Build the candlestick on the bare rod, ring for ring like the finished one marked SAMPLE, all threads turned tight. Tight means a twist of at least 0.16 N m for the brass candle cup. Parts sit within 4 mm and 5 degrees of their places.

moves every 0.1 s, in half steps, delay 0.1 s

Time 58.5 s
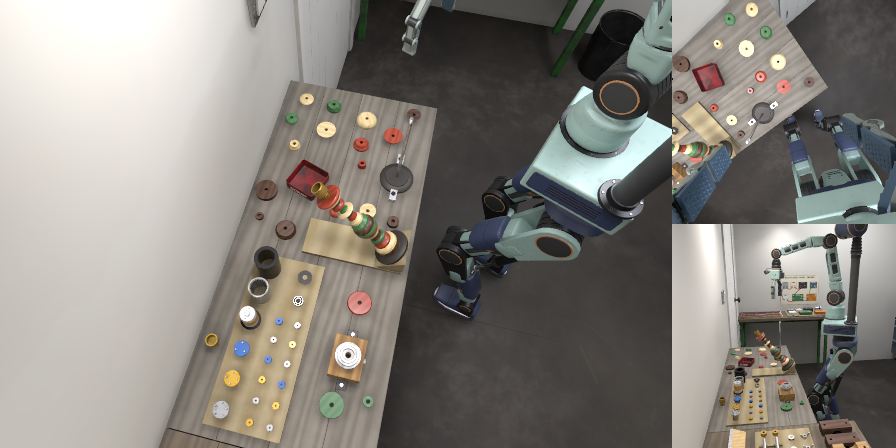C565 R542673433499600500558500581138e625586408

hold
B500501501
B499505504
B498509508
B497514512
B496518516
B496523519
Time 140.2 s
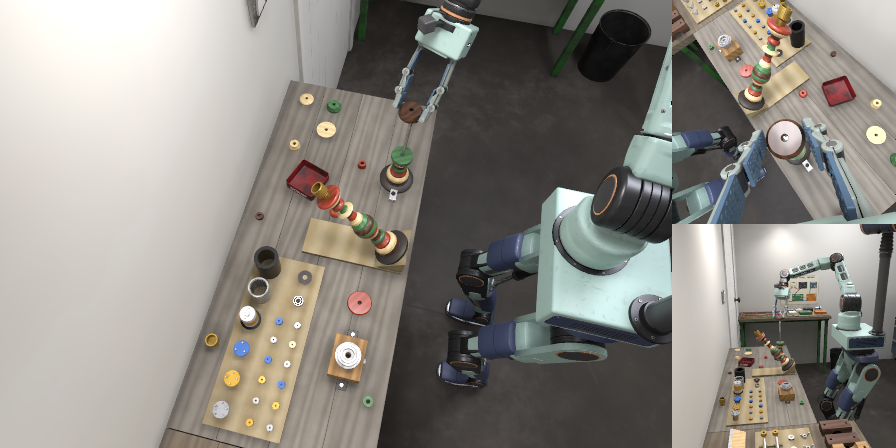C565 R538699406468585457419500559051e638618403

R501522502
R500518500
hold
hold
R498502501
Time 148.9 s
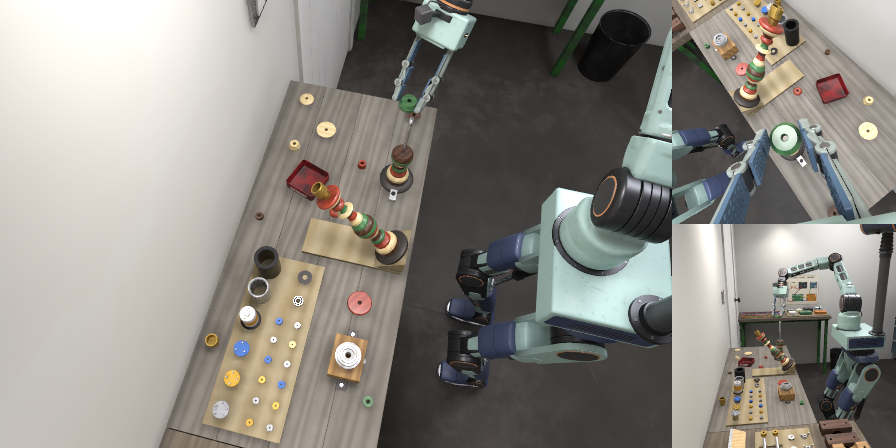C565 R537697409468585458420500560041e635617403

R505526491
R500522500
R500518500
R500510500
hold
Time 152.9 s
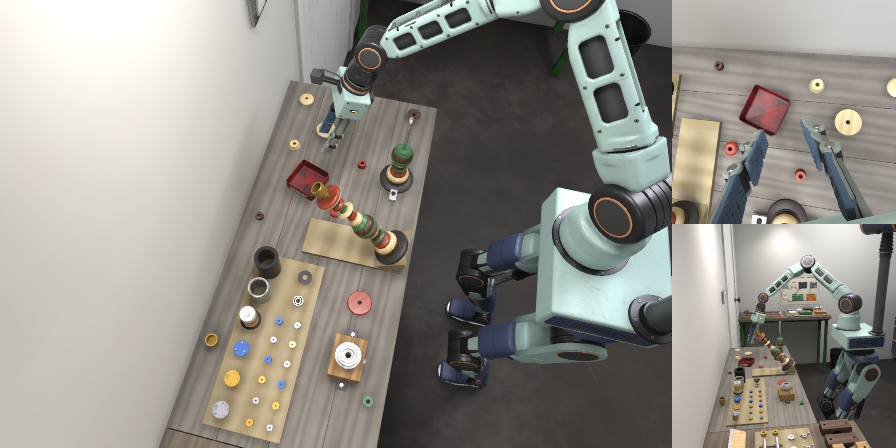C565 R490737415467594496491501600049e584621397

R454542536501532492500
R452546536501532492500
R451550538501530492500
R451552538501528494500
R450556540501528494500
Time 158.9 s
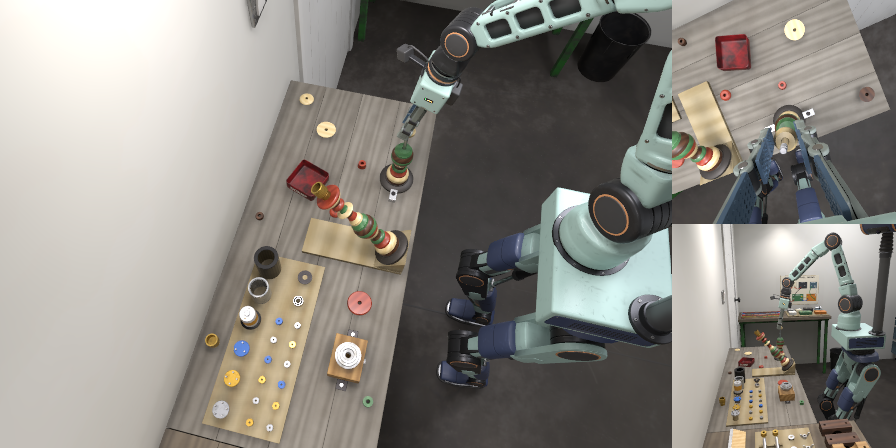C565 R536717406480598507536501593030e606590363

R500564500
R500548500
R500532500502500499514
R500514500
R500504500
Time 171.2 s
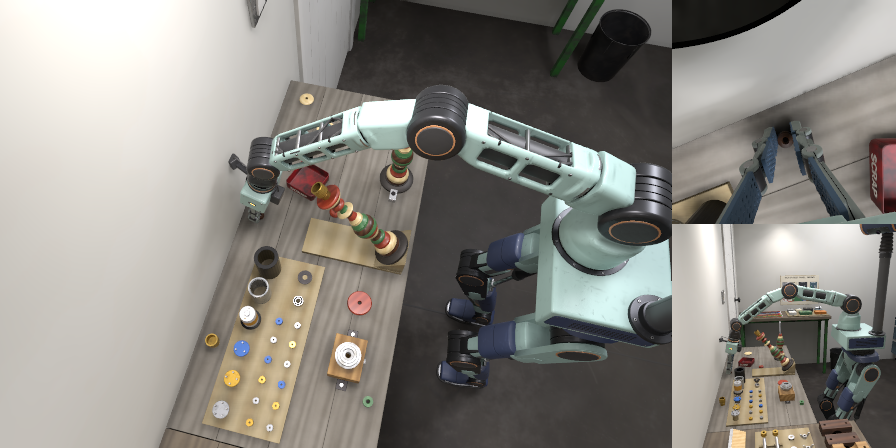C565 R447766377480598507536501593020e537655361

R534440552e531444539
R545434564e541436542
R553434560
R559434553
R563432547
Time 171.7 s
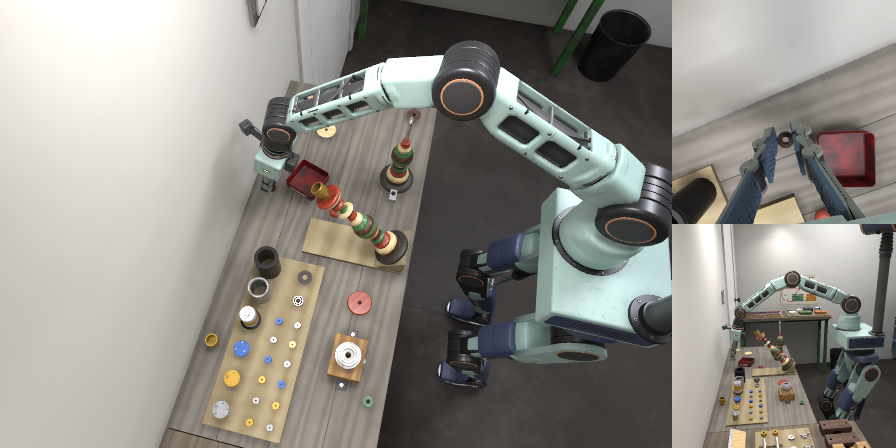C565 R457750391479597507536501593020e547639370

R567428539
R569426532
R571426523
R572426517
R576426512
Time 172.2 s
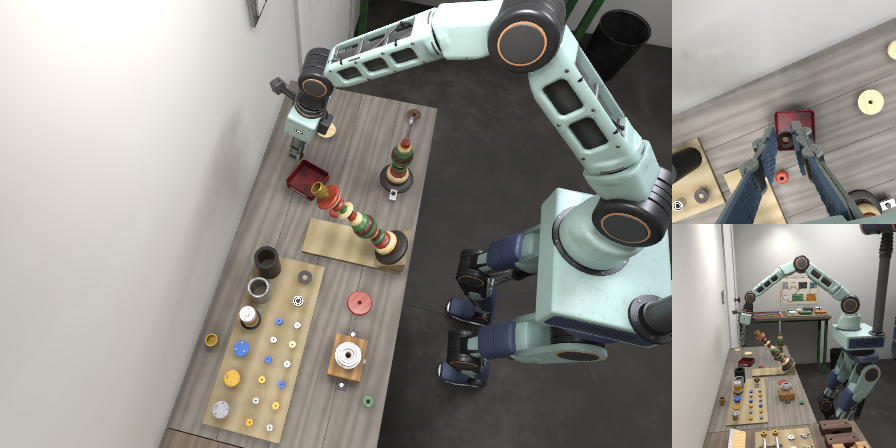C565 R476731401479597508536501593020e563618374

R577426508
R577428503
R575430502
R580432501
R584436500
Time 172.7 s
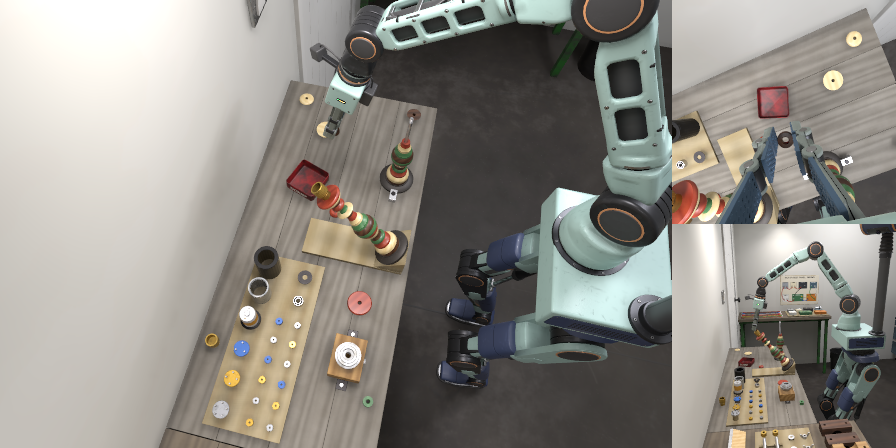C565 R497711403479597508536500593020e583600369

R587440500
R590448501
R595464504
R599480506
R587506510
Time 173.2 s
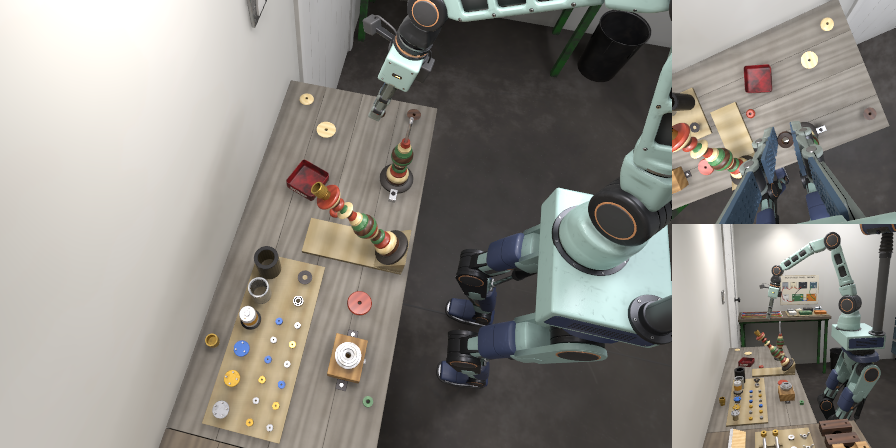C565 R521696404479597508536500593020e603589357

R569526509
R539532507
R514526504
R501522502
R500518500
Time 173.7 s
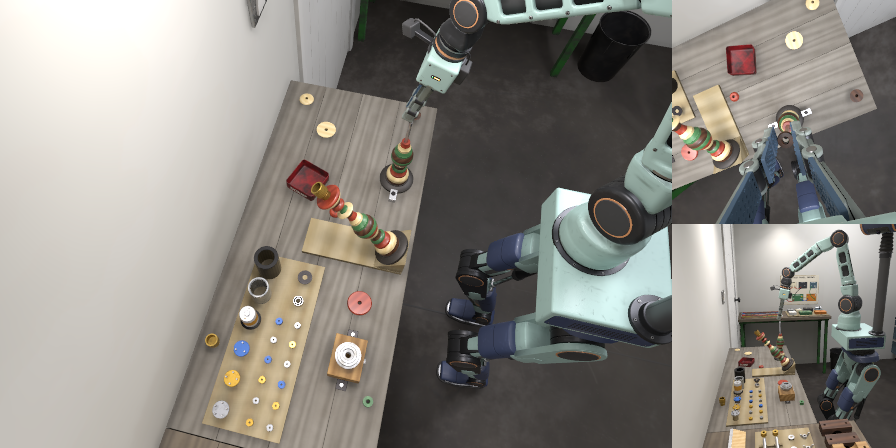C565 R537700406479598507536500593020e609587353

R502510499
R500504500
hold
R500500500
R500500500
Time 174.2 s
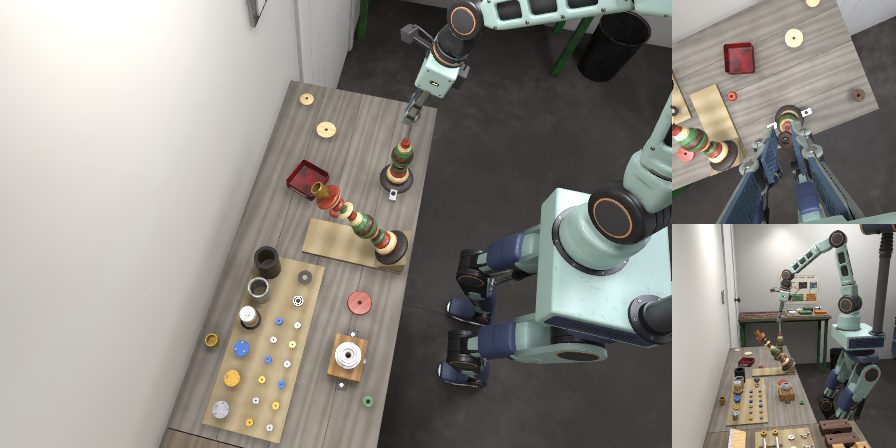C565 R537703406480598508536500593020e608588354

R500510500
R500524500
R500542500
R498554501e486510537
R500564500
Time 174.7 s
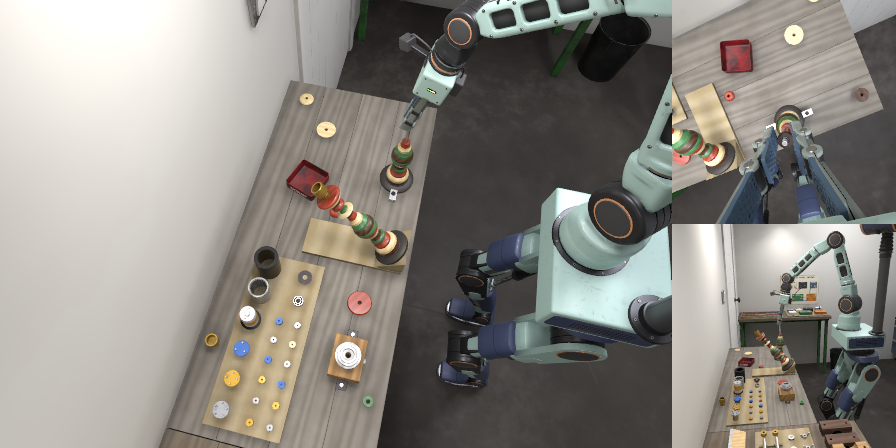C565 R537708406480598508536500593021e606588356

R501564502
R500552500
R500536500500500500513
R500516500
hold
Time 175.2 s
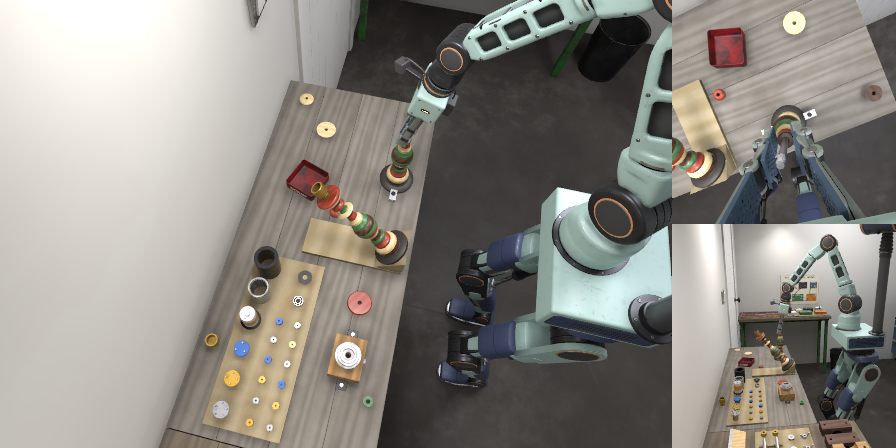C565 R537724406480598507536500593025e601592366

R500500500
hold
hold
hold
R485498507
R468498518500500500504
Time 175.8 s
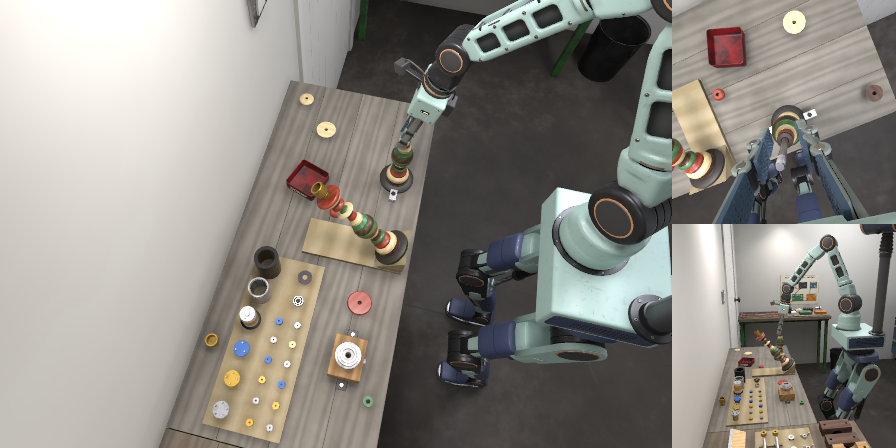C565 R536724406480598508536500593034e601592366

R446506535501500502500
R431514552502500506520
R427524565503500508500
R431530570505500509514
R433534573506500513500
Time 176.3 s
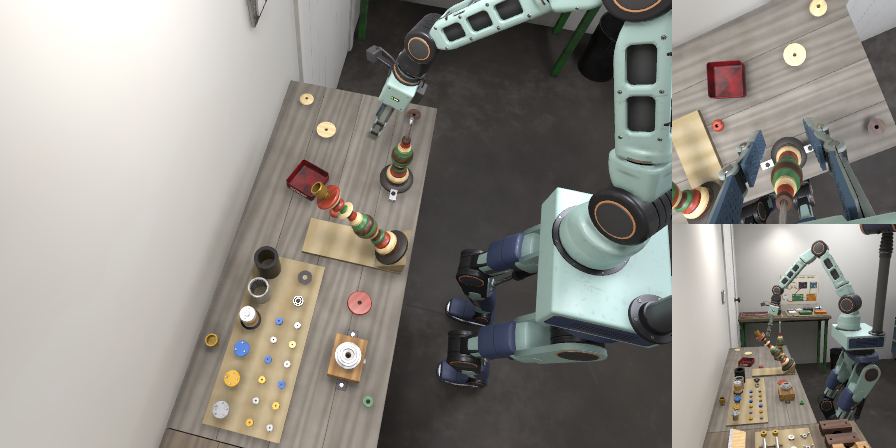C565 R520727419477597509536500593058e592600376

R436536574507500515500
R438534577507500515500
R440532578507500515500
R439532581507500515500
R438534580508502517500
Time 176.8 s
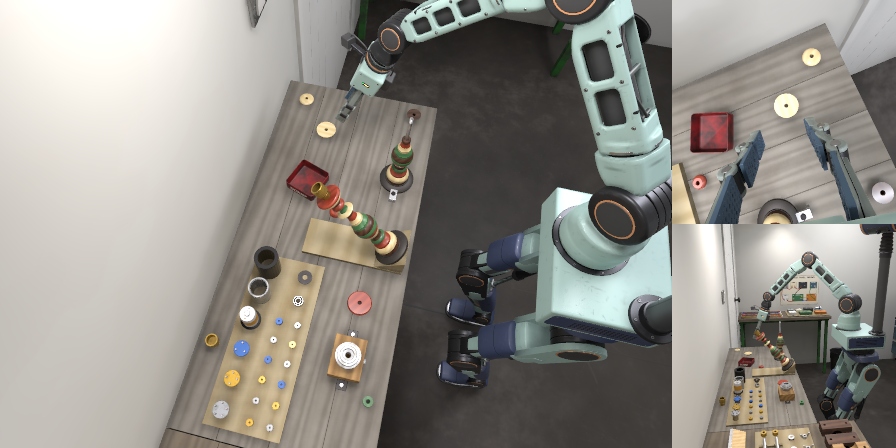C565 R502737440465593513536500593057e584615391

R438536577508502517500
R443540576507500515500
R445546576506500513500
R444554575506500513500
R446558568506500511500
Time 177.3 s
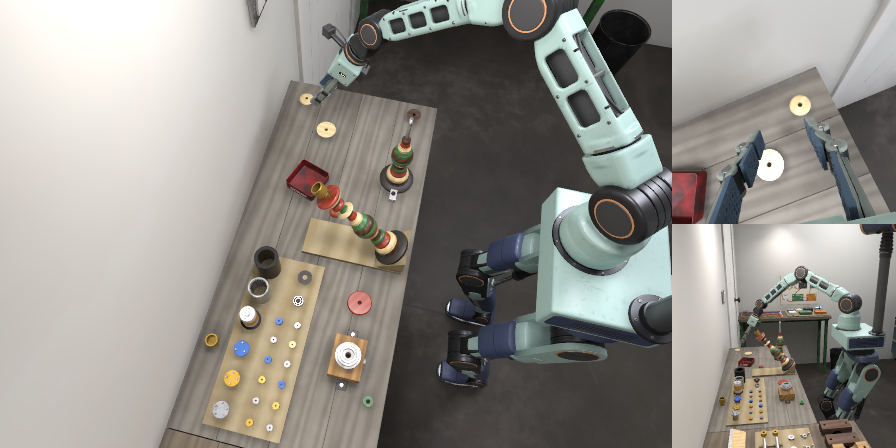C565 R486748460454587517536501593057e578636404

R455558559503500508500
R467548542
R483536524
R492518509
hold
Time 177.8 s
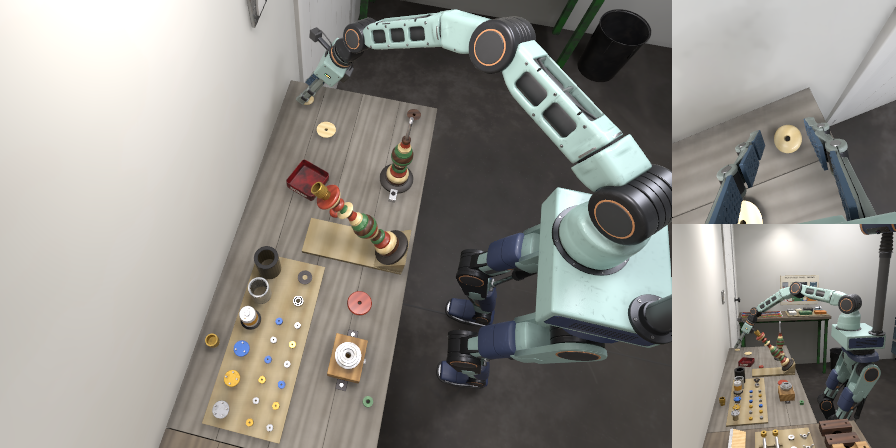C565 R477761472451585518536501593057e572661409

hold
hold
R501510502
R501520502
R500526500
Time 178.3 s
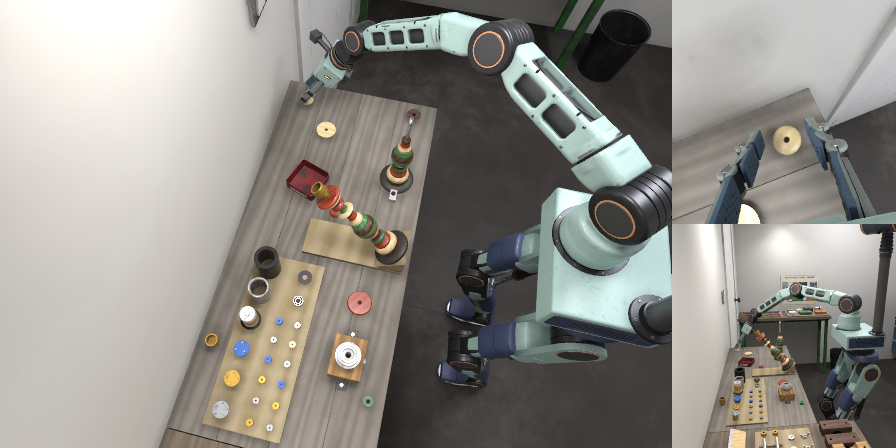C565 R477762472450585519536501593057e572662409

R498522501501500502494
R500516500
R500508500
hold
R500500500500500500477
